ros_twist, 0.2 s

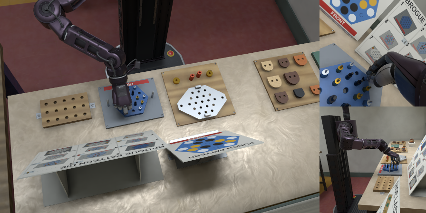R 501 -254 862, 9 0 -100, 99 -4 9, 0, tips 13 32 103, 20 42 105, 4 47 105, -9 36 47, -18 35 43. Base. Camera 964 -362 1908, -38 20 -90, 29 95 9

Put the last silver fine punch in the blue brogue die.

twist: {linear: {x: 0.000, y: 0.000, z: -0.008}, angular: {x: 0.00, y: 0.00, z: 0.00}}
gripper: {position: 0.000}
thumb: {thumb_x: 0.000, thumb_y: 0.000, thumb_z: 0.000}
index: {index_x: 0.000, index_y: 0.000, index_z: 0.000}
middle: {middle_x: 0.000, middle_y: 0.000, middle_z: 0.000}
ring: {ring_x: 0.000, ring_y: 0.000, ring_z: 0.000}
little: {little_x: 0.000, little_y: 0.000, little_z: 0.000}
cmd_vel: {linear: {x: 0.000, y: 0.000}, angular: {z: 0.00}}
